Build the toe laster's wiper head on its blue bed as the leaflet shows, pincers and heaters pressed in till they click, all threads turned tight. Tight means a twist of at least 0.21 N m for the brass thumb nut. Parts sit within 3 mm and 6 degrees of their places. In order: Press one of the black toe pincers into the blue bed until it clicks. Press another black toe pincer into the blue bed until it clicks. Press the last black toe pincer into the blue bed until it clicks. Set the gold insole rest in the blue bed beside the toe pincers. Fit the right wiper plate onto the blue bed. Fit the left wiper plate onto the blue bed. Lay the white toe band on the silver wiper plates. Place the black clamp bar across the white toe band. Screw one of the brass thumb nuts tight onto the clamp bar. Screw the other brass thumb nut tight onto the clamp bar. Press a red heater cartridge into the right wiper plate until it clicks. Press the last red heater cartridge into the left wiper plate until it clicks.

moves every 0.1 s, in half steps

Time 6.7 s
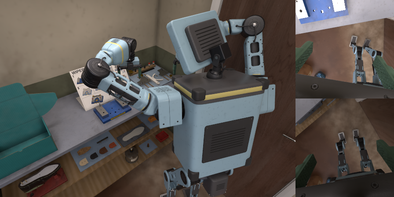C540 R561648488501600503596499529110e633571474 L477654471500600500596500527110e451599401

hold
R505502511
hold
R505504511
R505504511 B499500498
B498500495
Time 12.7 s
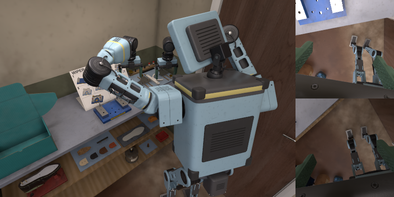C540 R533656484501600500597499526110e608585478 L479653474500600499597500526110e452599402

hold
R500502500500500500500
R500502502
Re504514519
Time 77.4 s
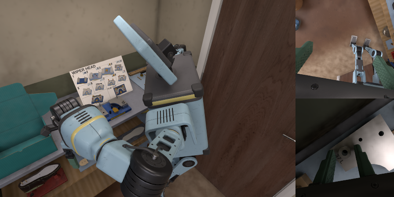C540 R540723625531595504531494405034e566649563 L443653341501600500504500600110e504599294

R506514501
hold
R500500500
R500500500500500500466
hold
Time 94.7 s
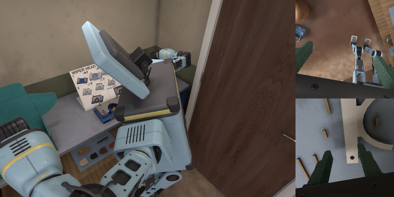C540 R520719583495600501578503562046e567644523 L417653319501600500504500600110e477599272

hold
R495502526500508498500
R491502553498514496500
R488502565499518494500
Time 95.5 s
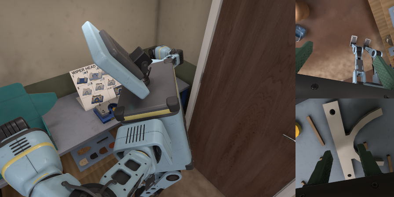C540 R517720597499600500586501551046e556645533 L416653319501600500504500600110e477599272

hold
R500516500
R502530500500502500500
R500534500
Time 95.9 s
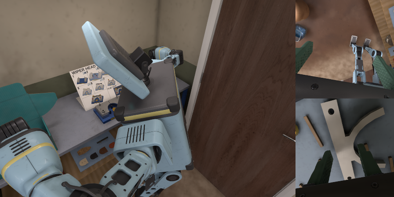C540 R518723597499600500586500551046e555646533 L417653319501600500504500600110e477599272

R500530500
R500518500
R500506500
hold
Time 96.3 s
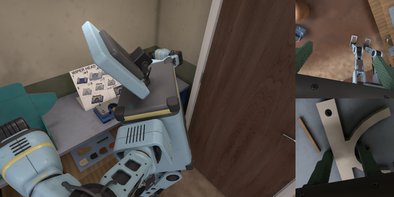C540 R518727597499600500586500551046e555648534 L417653319501600500504500600110e477599272

R500500500502500498460
R500500500500500498460
R500500500500500500461
hold
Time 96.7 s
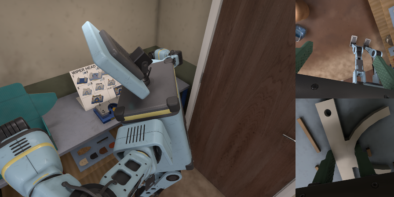C540 R518727597500600501586500551035e555647534 L417653319501600500504500600110e477599272

hold
hold
R500478498e506498497
R498450498500498500500
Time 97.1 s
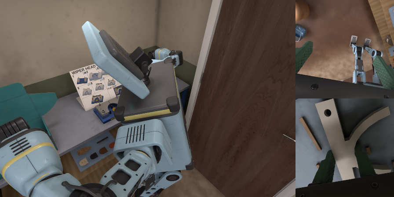C540 R518724596500600501586500551035e555647533 L417653320501600500504500600110e477599272

R497422494500492500500
R491402487500484500500
R480398474498468500500
R470406463498452500500
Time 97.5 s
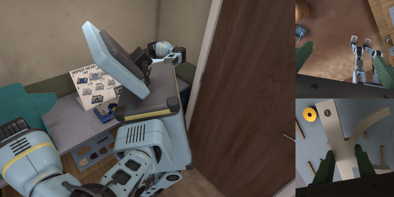C540 R515704592500600501575500566035e559639531 L417653319501600500504500600110e477599272

R462424454498440500500e516480485
R459442448498432500500e513490487
R457456446500430500500
R457464444500430500500
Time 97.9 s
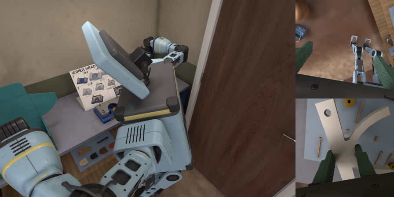C540 R506692581500600501534499594035e562636528 L417653319501600500504500600110e477599272

R457468444498428500500
R457468446498428500500
R457468446498430500500e498502502
R457468446498430502500e495506506
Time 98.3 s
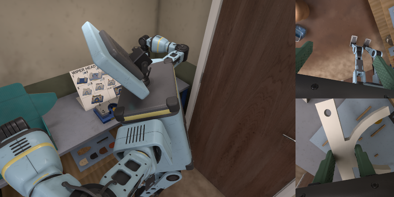C540 R497685569500600501480499598035e562634528 L417653319501600500504500600110e477599272

R457468446498430502500e493502507
R457470446500430500500e489498509
R457476444500428500500e485502513
R457478444500428500500e483504514
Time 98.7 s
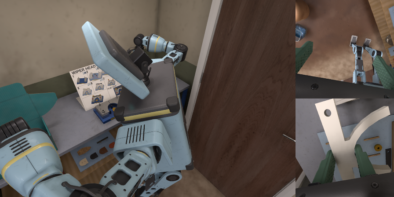C540 R487679557499600500432499574035e559635530 L417653319501600500504500600110e477599272

R459480446500430500500e478504516
R459486446498430500500e474506520
R457490446498430500500e472506521
R457492446500430502500e468506521
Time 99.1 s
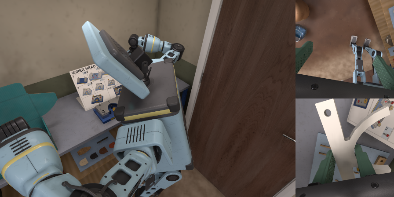C540 R478676545500600500404500529035e554635534 L417653319501600500504500600110e477598272

R457498444500430500500e466508523
R457500444500430500500e459506524
R459504444498430500500e457506524
R459508446498430500500e455508524
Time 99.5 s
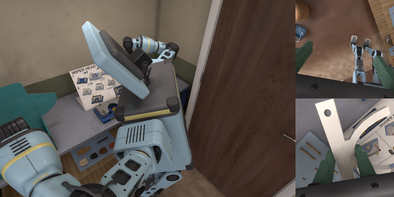C540 R469677533500600500403500476035e545637539 L417653319501600500504500600110e477599272

R459512446500430502500
R457516446500430502500
R457520444500430500500
R457524444500428500500
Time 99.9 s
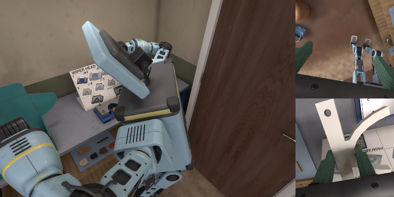C540 R460681521500600500429500429035e534638544 L417653319501600500504500600110e477599272

R459526444498428500500
R459528446498430502500
R459528446500430502500
R459528446500430500500
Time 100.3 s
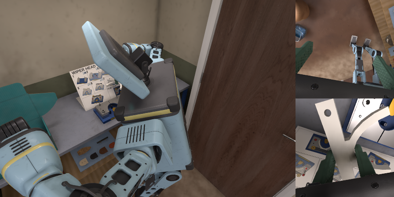C540 R450687509500600500476500403035e519639547 L417653319501600500504500600110e477599272

R459528446500430500500
R459528446498430502500
R459528444498430500500
R459528446500432500500
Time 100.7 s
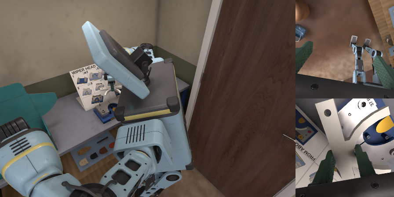C540 R441693497500600500529500404035e501642548 L417653319501600500504500600110e477598272

R463528450500436502500
R468528457500444502500e439512488
R479534470500460500500
R486536483500476500500
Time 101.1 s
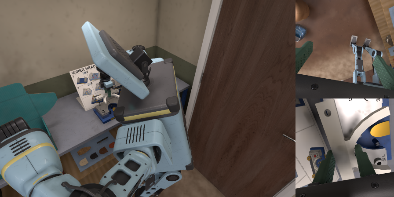C540 R435701489500600500561500421035e488645546 L416653319501600500504500600110e477599272

R495524491
hold
hold
hold
R502508500
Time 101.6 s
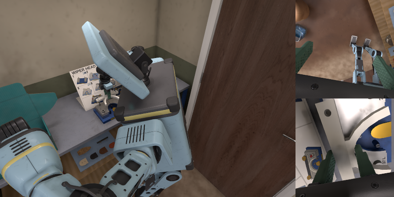C540 R435703489500600500563500422035e486646545 L417653319501600500504500600110e477599272

R504516500
R504518500
R502514500
R502508500
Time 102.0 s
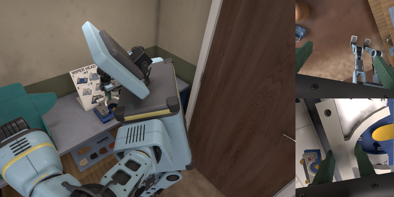C540 R435705489500600500563500422035e487647545 L417653319501600500504500600110e477599272

hold
hold
hold
hold
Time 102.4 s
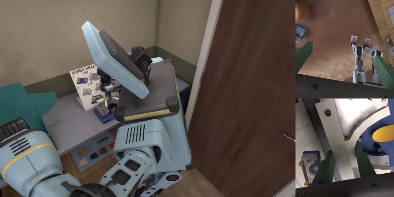C540 R435707489500600500563500422035e487647545 L416653319501600500504500600110e477599272

hold
R500508500
R500518500500500502500
R500520500
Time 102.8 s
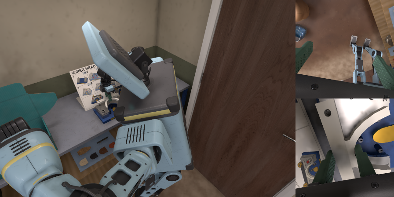C540 R435709489499600500563500422035e487648545 L417653319501600500504500600110e477599272

R500514500
hold
R500506500
hold
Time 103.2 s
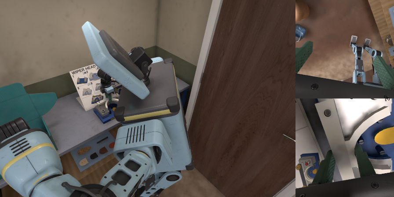C540 R435710489500600501563501422035e486648545 L417653319501600500504500600110e477599272

hold
R498498500496500504500
R498492498495498506500
R498498498
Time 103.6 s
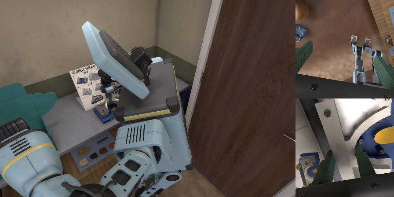C540 R435710489498600499563501422035e488648546 L417653319501600500504500600110e477599272

R498506500
hold
R498508500
hold
hold
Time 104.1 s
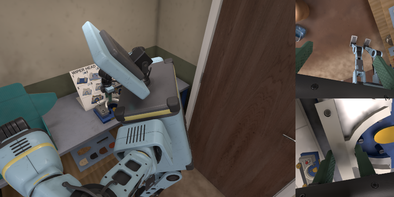C540 R435710489497600499563501422035e488648546 L417653319501600500504500600110e477599272

R498502500500500500500
R498498500
R498502500
R498506500
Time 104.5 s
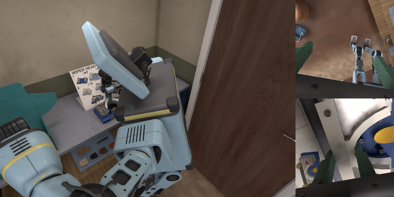C540 R435710489497600499563501422035e488648546 L417653319501600500504500600110e477599272

R498508500
hold
hold
R500502500
R500498500
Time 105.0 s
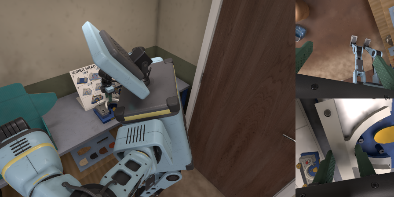C540 R435710489497600499563501422035e488648546 L417653319501600500504500600110e477599272

hold
R502500500
R502504500
R500506500
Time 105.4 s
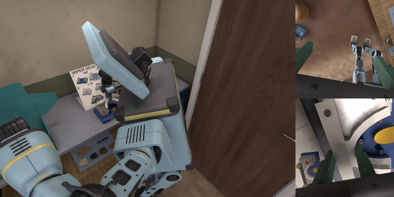C540 R435710489497600499563501422035e488648546 L417653319501600500504500600110e477599272

R500508500
hold
hold
hold
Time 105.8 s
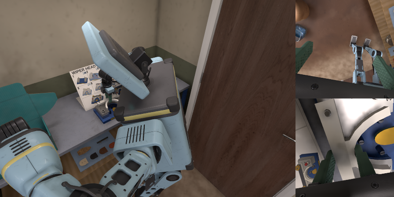C540 R435711489497600499563501422035e488648546 L417653319501600500504500600110e477599272

R500508500
R500518500500498500500
R500518500
R500512500
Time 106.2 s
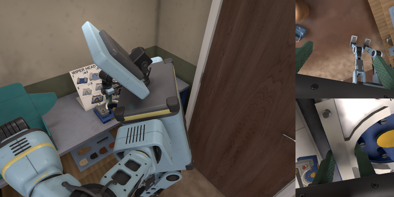C540 R435714489497600499563501422035e488649546 L417653319501600500504500600110e477599272

hold
hold
R500502500500498500510
R500502500500498500509
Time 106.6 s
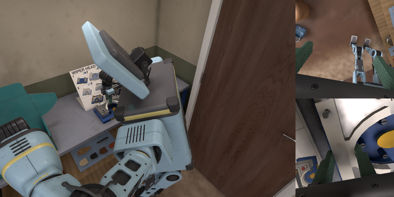C540 R435714489498600499563501422043e488649546 L417653319501600500504500600110e477599272

hold
hold
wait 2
R500472500
R502444502500502500500
